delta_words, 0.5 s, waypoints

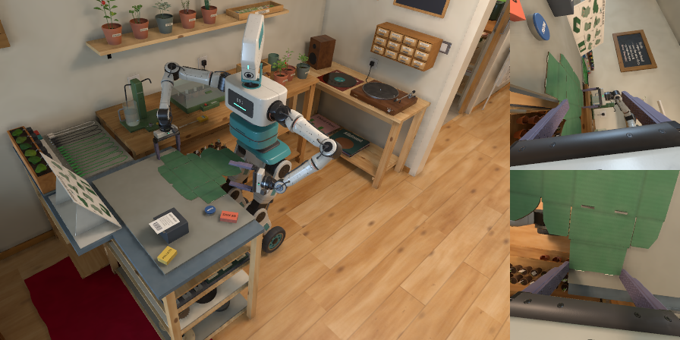R -445 1283 1693, 0 100 0, -75 0 -66, 121. L -63 1176 1401, -95 0 32, -1 -100 -3, 128. Base. Camera 1307, 3 63 77, 100 -5 0

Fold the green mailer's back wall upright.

R right 1 down 4 away 1 tipaway 0 close 13 L right 1 down 3 away 10 tipnear 1 cw 2 B500500500
